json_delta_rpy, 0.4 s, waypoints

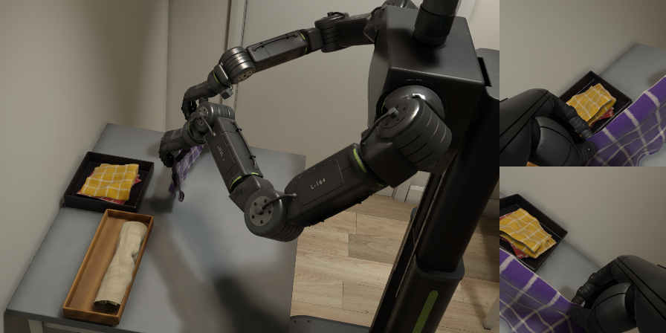R 530 -244 152, 1 8 -100, 100 -5 0, 0, tips 14 39 102, 18 49 105, 3 46 104, -11 44 102, -23 45 92. L 536 -71 152, -2 -15 -99, -99 12 0, 0, tips 13 -37 102, 18 -48 104, 3 -48 104, -11 -45 102, -23 -47 92. Base. Camera 286 1093 1111, 5 -78 -63, -98 -15 11

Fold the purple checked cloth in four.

{"right": {"position": {"x": 22.6, "y": -59.7, "z": -1.6}, "rotation": {"roll": -0.5, "pitch": 0.0, "yaw": -0.4}, "thumb": {"thumb_x": 0.8, "thumb_y": 12.7, "thumb_z": -6.0}, "index": {"index_x": -1.1, "index_y": -9.8, "index_z": -3.5}, "middle": {"middle_x": 0.2, "middle_y": -2.1, "middle_z": -0.9}, "ring": {"ring_x": 0.0, "ring_y": -0.1, "ring_z": 0.0}, "little": {"little_x": 0.1, "little_y": 0.0, "little_z": 0.0}}, "left": {"position": {"x": 25.7, "y": -59.4, "z": -1.5}, "rotation": {"roll": -0.5, "pitch": 0.0, "yaw": -0.4}, "thumb": {"thumb_x": 0.9, "thumb_y": -13.1, "thumb_z": -6.1}, "index": {"index_x": -1.0, "index_y": 7.5, "index_z": -2.4}, "middle": {"middle_x": 0.2, "middle_y": 3.5, "middle_z": -1.4}, "ring": {"ring_x": 0.0, "ring_y": 0.1, "ring_z": 0.0}, "little": {"little_x": -0.1, "little_y": 0.1, "little_z": 0.0}}}
